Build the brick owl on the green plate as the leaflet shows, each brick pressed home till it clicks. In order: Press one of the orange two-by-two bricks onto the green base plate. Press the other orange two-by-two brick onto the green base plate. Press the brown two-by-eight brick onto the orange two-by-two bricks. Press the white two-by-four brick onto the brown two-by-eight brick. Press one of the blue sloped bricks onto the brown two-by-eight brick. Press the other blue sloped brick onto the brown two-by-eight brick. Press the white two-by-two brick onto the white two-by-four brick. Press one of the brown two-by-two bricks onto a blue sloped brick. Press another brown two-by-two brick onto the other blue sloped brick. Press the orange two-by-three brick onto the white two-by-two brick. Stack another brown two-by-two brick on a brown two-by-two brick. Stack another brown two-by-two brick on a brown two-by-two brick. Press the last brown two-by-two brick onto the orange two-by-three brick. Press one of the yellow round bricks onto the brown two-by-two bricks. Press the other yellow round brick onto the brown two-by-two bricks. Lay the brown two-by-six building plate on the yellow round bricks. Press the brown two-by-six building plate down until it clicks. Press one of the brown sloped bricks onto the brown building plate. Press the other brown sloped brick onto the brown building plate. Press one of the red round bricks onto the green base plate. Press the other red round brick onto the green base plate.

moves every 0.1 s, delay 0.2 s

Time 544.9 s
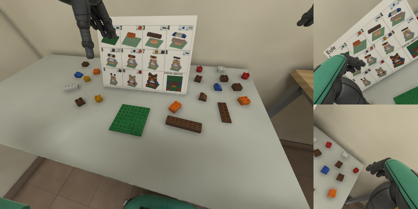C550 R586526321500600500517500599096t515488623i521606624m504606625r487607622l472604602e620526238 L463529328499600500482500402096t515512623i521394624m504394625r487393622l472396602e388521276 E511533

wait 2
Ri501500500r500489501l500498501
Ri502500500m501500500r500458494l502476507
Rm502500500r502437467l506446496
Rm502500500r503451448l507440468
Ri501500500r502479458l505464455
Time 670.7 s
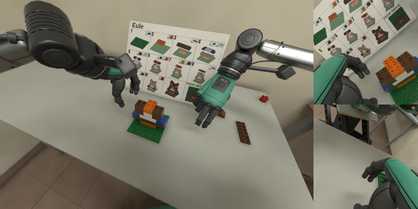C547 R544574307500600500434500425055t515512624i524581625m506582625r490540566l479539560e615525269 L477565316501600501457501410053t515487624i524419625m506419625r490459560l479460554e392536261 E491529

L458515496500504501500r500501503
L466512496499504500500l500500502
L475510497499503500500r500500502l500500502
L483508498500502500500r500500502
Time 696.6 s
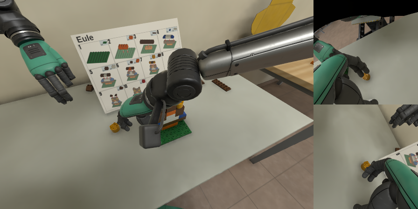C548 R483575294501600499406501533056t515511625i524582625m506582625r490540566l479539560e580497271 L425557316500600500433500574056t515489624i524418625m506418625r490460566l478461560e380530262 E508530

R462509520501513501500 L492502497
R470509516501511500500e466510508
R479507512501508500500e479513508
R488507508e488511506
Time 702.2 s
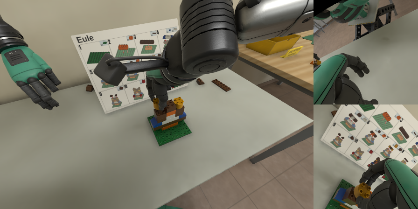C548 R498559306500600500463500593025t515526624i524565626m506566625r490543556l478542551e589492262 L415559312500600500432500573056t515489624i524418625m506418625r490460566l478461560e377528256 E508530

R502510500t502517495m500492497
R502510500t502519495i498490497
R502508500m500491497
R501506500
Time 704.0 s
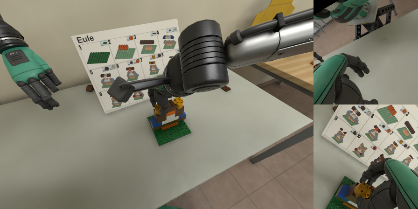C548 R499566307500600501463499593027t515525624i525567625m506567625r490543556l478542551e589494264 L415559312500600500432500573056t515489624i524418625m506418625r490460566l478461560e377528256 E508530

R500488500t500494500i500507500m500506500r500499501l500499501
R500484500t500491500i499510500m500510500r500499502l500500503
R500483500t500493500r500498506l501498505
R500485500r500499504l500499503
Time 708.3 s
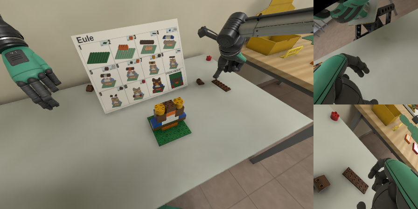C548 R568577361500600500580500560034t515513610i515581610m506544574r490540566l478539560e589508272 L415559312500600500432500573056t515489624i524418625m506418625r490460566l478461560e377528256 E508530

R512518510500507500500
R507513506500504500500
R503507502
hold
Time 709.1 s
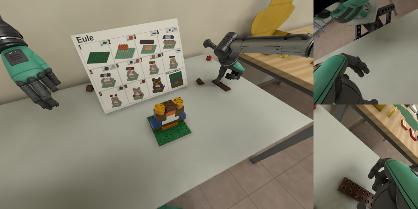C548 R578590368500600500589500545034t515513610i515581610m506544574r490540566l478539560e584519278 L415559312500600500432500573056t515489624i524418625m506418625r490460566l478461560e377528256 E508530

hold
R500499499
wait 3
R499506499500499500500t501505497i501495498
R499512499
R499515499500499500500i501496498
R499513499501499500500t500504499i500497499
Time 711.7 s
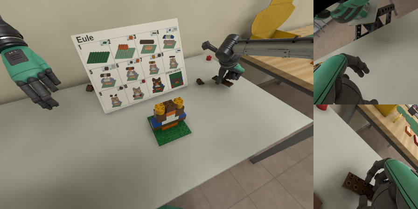C548 R576589365501600501583499556015t517525608i520566608m506544567r491540559l479540554e588519276 L415559312500600500432500573056t515489624i524418625m506418625r490460566l478461560e377528256 E508530

R471461478499482500500t503522489m500500497l500501498e515478482
R467462476499481500500e512481483
R465465475499481500500m500501498r499501499l500501499e510483484
R462469473500481500500e507484486
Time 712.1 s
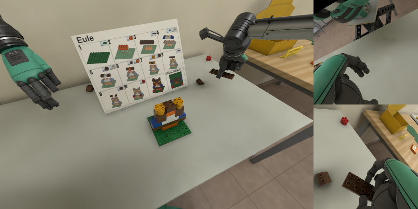C548 R565573358500600501565499576015t517525608i520566608m506544564r491541557l479541552e595510268 L415559312500600500432500573056t515489624i524418625m506418625r490460566l478461560e377528256 E508530

R461472472500481501500e506486487
R459474471499480501500r500502499
R460477470499480500500
R459480470499481500500
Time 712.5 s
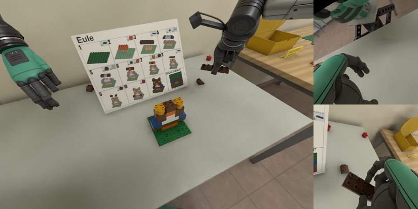C548 R551561347500600501545499589016t517525608i520566608m506545562r490542556l479541551e599503262 L415559312500600500432500573056t515489624i524418625m506418625r490460566l478461560e377528256 E508530

R459483469499481500500
R459486468500481500500e498490495
R460490467500481501500
R461496465499481501500
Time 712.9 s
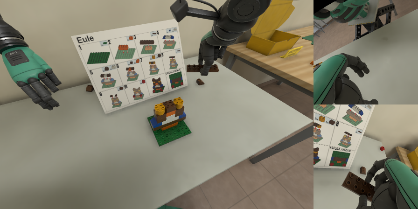C548 R534552334501600500517500599016t517525608i520566608m506545562r490543556l479541551e599500259 L415559312500600500432500573056t515489624i524418625m506418625r490460566l478461560e377528256 E508530

R463502465499481500500
R467511468499481500500e498501503
R472517473500482501500e497503504
R479521480500485501500
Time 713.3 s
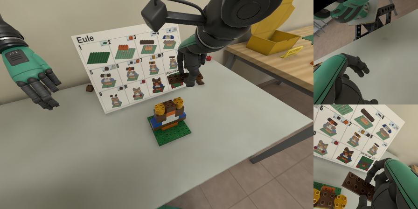C548 R515551318501600501485500599016t517525608i520566608m506545562r490543556l479541551e598497259 L415559312500600500432500573056t515489624i524418625m506418625r490460566l478461560e377528256 E508530

R485522486500488500500
R491520492499491500500
R495515497500495501500
R498509499500498501500
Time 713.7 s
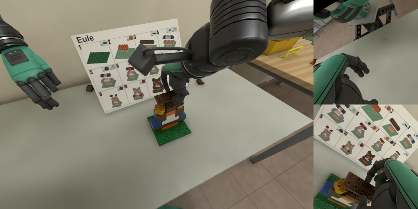C548 R507559310501600501467500594016t517525608i520566608m506545562r490543556l479541551e597499261 L415559312500600500432500573056t515489624i524418625m506418625r490460566l478461560e377528256 E508530

R500503499500499500500
hold
R500499500
R500500500499501501500t504522489
R500504502497501503500
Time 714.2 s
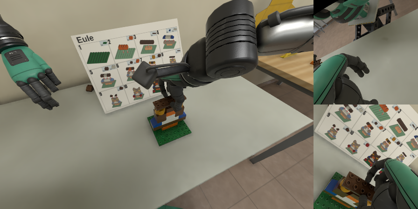C548 R506563309500600500462500592016t517525608i520566608m506545562r490543556l479541551e597501262 L415559312500600500432500573056t515489624i524418625m506418625r490460566l478461560e377528256 E508530

R501507503494502504500
R501507503
R500505501
R501503500
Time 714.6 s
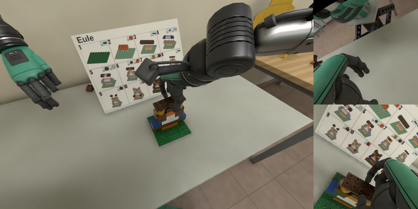C548 R506565310497600496463503593016t520525608i520566608m506545562r490543556l479541551e598503263 L415559312500600500432500573056t515489624i524418625m506418625r490460566l478461560e377528256 E508530

R502502499
R500502498
R498502497
R498503499e497497501
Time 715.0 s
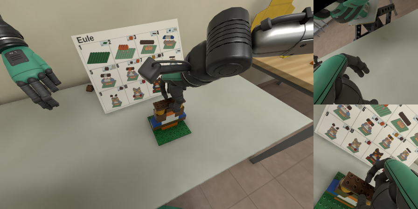C548 R506566310496600495464503593016t520525608i520566608m506545562r490543556l479541551e599504263 L415559312500600500432500573056t515489624i524418625m506418625r490460566l478461560e377528256 E508530

R499503502
R500504501
R501506500
R501506499
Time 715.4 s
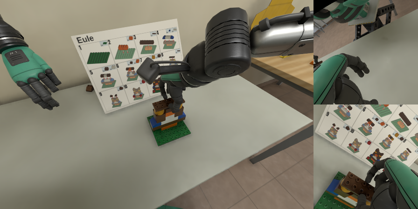C548 R506566310496600495464503593016t520525608i520566608m506545562r490543556l479541551e598503263 L415559312500600500432500573056t515489624i524418625m506418625r490460566l478461560e377528257 E508530

R501506499499500500500
hold
hold
R501503499t500512495i501489495
R501500499t499500500i500499500
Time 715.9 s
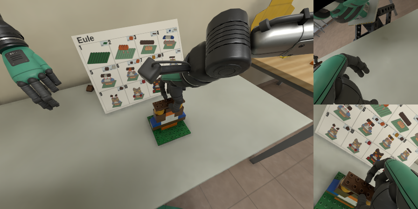C548 R506566311495600495464503593016t520525607i520566608m506545562r490543556l479541551e598504263 L415559312500600500432500573056t515489624i524418625m506418625r490460566l478461560e377528257 E508530

Rt500499500i500501500
R501498499t500498500i500502500
R500492499t500497500i500503500
R500485500t500497500i500503500
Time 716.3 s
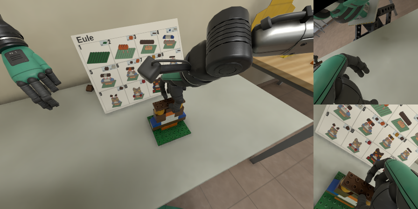C548 R506566310496600494464504593017t520524607i520567608m506545562r490543556l479541551e598504263 L415559312500600500432500573056t515489624i524418625m506418625r490460566l478461560e377528256 E508530

R500482500t497493500i498509500m500499505r500499502l500498502
R500483500i497508500m500498507r500498506l500498505
R500488500m500499509r500498504l501498505
R500494500t498499499m500500506r500497504l500500502
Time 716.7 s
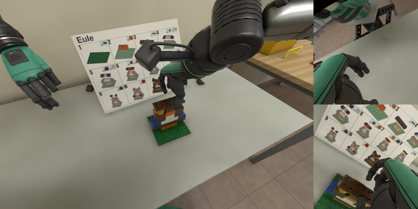C548 R506561310496600494464504593023t519520607i519572608m506544564r490543556l478541551e598502262 L415559312500600500432500573056t515489624i524418625m506418625r490460566l478461560e377528256 E508530

Rm500501504r500498504l500500502
Ri499500500
Rl501499503
Rm500500501r500501501l501500502
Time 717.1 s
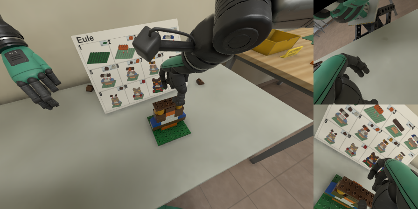C548 R506557310496600494464504593029t516516607i517577608m506543573r490539563l478539557e598501261 L415559312500600500432500573056t515489624i524418625m506418625r490460566l478461560e377528256 E508530

Ri500501500r500501501
Rt513507503i500507502m500500507r500500502
Rt538525502i501527508m498510532r499499516l500499504
Rt550545491i505550500m497553550r496525548l497506529
Rt538559475i507553487m498597527r492577547l487539544
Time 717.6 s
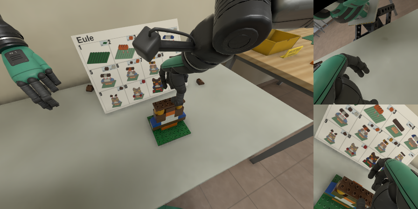C548 R506557310496600494464504593029t519517608i516579609m506543576r490540565l479539559e598501262 L415559312500600500432500573056t515489624i524418625m506418625r490460566l478461560e377528256 E508530

Rt507560467i508532485m501595492r493598516l477575524
Rt488544474i507513490r496573486l484570499
Rt491521485i504505495m501511492r500529483l496538487
Rt492504500i498493507m500493505r500508493l501512492
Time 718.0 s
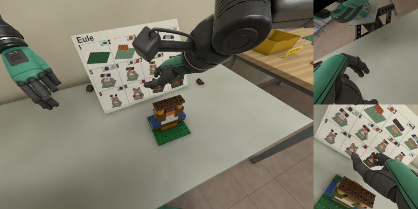C548 R506558310496600494464504593042t572580588i523638603m504635618r483611620l463578605e598501262 L415559312500600500432500573056t515489624i524418625m506418625r490460566l478461560e377528256 E508530

Rt495487510i491463525m499457520r501481511l501499501
Rt486472514i491430528m500413502r504430513l506462513
Rt476460507i495426515m502410465r507406478l515428495
Rt468458495i500445500m502445449r506430452l516434469
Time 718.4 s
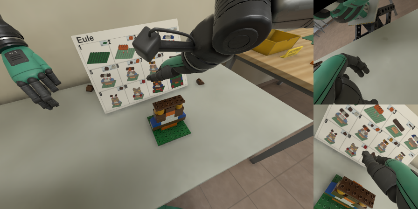C548 R506557310496600494464504593010t556593583i519618618m504619623r483626613l460614594e598501262 L415559312500600500432500573056t515489624i524418625m506418625r490460566l478461560e377528256 E508530

Rt477470493i501474496r503473455l504463461
Rt489485495i500490498m500499490r501496480l505491476
Rt495495498i500495499m500500497r500500493l503499492
Rt497498499i500498500l502500495
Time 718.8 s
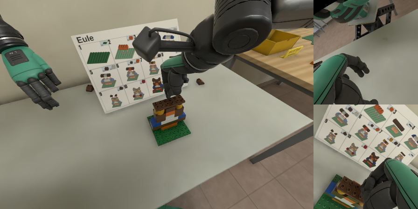C548 R506557310496600494464504593000t524548582i517551625m506544576r490540570l476538567e598501261 L415559312500600500432500573056t515489624i524418625m506418625r490460566l478461560e377528256 E508530

R500502499t498499499i500498500l501501496
R501505499e500499499
R501507499
R501505499
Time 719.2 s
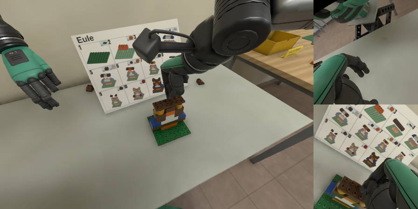C548 R506558310496600494464504593000t521545581i517548625m506544574r490540567l478538561e598501262 L415559312500600500432500573056t515489624i524418625m506418625r490460566l478461560e377528256 E508530

R500504500
R500504500
R500506501
R500509501i499503501
